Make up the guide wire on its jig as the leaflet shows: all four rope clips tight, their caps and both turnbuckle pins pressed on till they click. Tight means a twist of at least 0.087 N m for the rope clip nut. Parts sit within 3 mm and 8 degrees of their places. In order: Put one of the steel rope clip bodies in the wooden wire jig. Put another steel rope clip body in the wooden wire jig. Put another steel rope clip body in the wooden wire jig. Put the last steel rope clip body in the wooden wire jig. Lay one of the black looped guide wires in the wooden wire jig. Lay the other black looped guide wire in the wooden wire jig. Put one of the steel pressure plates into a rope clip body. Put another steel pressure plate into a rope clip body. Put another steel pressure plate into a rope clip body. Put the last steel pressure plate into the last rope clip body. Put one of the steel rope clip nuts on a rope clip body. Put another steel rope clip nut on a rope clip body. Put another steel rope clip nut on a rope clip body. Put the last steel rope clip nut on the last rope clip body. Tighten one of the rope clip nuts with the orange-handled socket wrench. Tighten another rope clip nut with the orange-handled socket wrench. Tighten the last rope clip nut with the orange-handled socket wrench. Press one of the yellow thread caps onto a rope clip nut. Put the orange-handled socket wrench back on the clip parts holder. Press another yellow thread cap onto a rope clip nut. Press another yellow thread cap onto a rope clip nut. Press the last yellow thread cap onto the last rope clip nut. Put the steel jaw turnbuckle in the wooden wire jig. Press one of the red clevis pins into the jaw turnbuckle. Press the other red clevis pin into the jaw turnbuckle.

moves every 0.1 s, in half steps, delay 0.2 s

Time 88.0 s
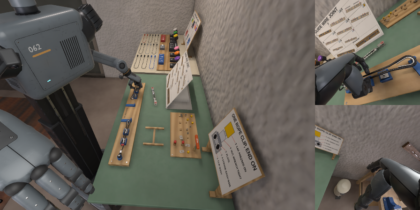C543 R459567274500600500588500452096t517487622i529606623m506607625r482607621e382589272 L461683487492600500402492483003t517468608i525442609m506455563r486457556e369587464

hold
hold
hold
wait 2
L501500498501498503500
L502502497504498508500
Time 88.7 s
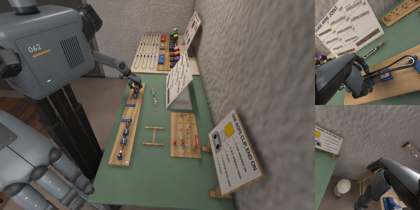C543 R459567274500600500588500452096t517487622i529606623m506607625r482607621e382589272 L461683487492600500402492483003t517468608i525442609m506455563r486457556e369588464

L504502498507498512500
L503502499507496514500e507516493
L502504501505496511500
L501506503e505516486
L500508500e503518481
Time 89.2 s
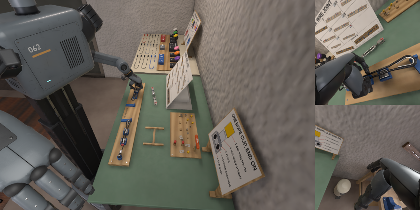C543 R459567274500600500588500452096t517487622i529606623m506607625r482607621e382589272 L462683487484599504403485480003t517468608i525442609m506455563r486457556e370591462

L499510497e505516482
L498510499e505512486
L500512500e504508493
L500512500
L500510500
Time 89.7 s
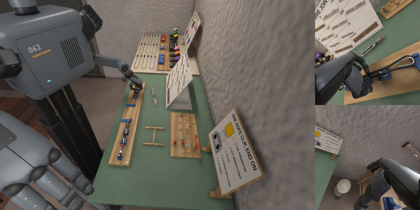C543 R458567273500600500588500452096t517487622i529606623m506607625r482607621e382589272 L461686487483598504403484480003t517468608i525442609m506455563r486457556e372595458

L500510500
L500510500
L500510500
L500510500
L500508500t501494497i500504498
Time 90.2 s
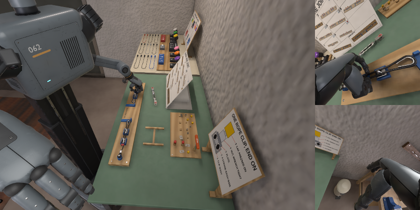C543 R458567274500600500588500452096t517487622i529606623m506607625r482607621e382589272 L461689487483598504403484480003t517468608i525442609m506455563r486457556e372596458

L500504500
hold
hold
Lt501496498i500503499
Lt500499499i500501499
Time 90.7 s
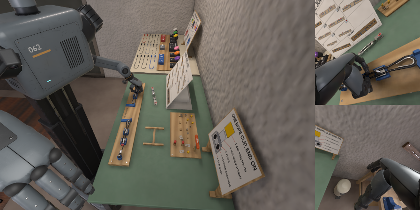C543 R459567274500600500588500452096t517487622i529606623m506607625r482607621e382589272 L461690487483598504403484480003t517468608i525442609m506455563r486457556e373597458

Lt500501500i500499500
Lt500502500
Lt500502500i500498500
Lt500503500i500496500m500500501r500500501
Lt500501500m500501505r500501505
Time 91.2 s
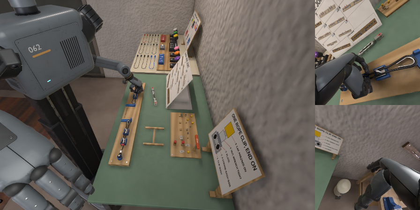C543 R459567274500600500588500452096t517487622i529606623m506607625r482607621e382589272 L461690487483598504403484480004t517469608i525441609m506455563r486457556e373597458

Lm500502507r500503506
Lm500501508r500502507
Lm500500506r500501505
Lm500499505r500500504
hold
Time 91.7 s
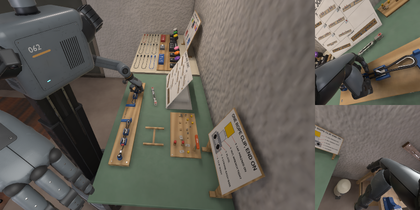C543 R459567274500600500588500452096t517487622i529606623m506607625r482607621e382589272 L461690487483598504403484480007t517471608i525438609m506457572r487460564e373597458

hold
L502480497500502500500t500501500i500498500
L507462490500506500500
L521460466498512499500e494490506
L537470438497518498500e503500507
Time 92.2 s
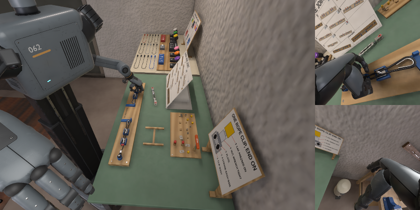C543 R459567274500600500588500452096t517487622i529606623m506607625r482607621e382589272 L462687486483598505403484481008t517471608i525437609m506456575r487460566e372596458

L549484420497524498500e514514505
L555494412497528498500e523524506
L556500410497530498500e530528509
L557502408497530498500e537532510
L556504410497530498500e542534509
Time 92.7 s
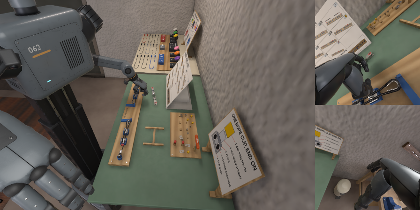C543 R459567274500600500588500452096t517487622i529606623m506607625r482607621e382589272 L475682465486599506401486504009t517471608i526436609m506456575r487460566e376599459

L556504410497530498500e548536508
L554502409496530499500e550536508
L556502407495530497500e557538505
L557502408495530497500e561536503
L556502410497528498500e569536505
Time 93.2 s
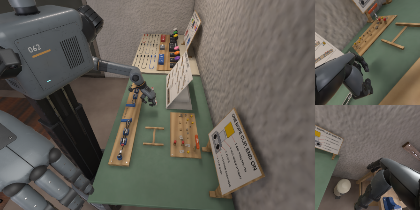C543 R458567274500600500588500452096t517487622i529606623m506607625r482607621e382589272 L489683440490599506406488532009t517471608i526436609m506456575r487460566e389609461

L556502410497528498500e576532513
L556504410495530497500e580530506
L555502412495530497500e581528494
L556502410495530497500
L556502407497530498500
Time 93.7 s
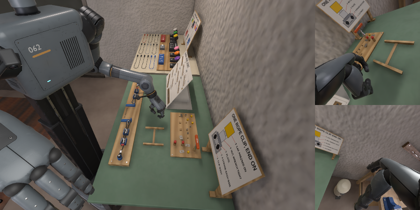C543 R459566274500600500588500452096t517487622i529606623m506607625r482607621e382589272 L505684416494600505418492557009t517471608i526436609m506456575r487460566e410618462

L554502409497530498500
L557502408495530497500e596512480
L555502412495528497500e598504477
L557502413497528498500
L555502412495530497500
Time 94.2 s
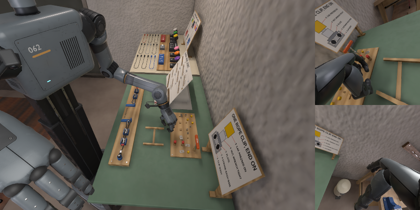C543 R458567274500600500588500452096t517487622i529606623m506607625r482607621e382589272 L520685391497600504437495578009t517471608i526436609m506456575r487460566e435622455

L554502413495528497500
L548504419497526498500
L542504432497522498500
L533506445497516498500
L523508462497512498500
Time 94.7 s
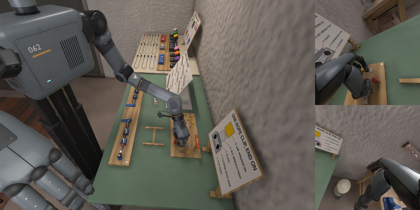C543 R459567273500600500588500452096t517487622i529606623m506607625r482607621e382589272 L533686369499600501459499591009t517471608i526436609m506456575r487460566e457620440

L514508476499508497500
L508506488
hold
hold
hold
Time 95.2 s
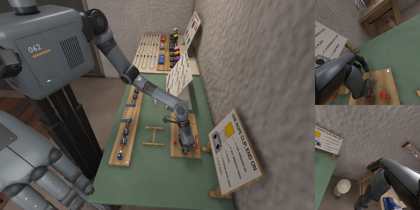C543 R459567274500600500588500452096t517487622i529606623m506607625r482607621e382589272 L537688362501600501465500594009t517471608i526436609m506456575r487460566e463618434

hold
L498508499
L498518499
L498520499
L500520500
L500524500
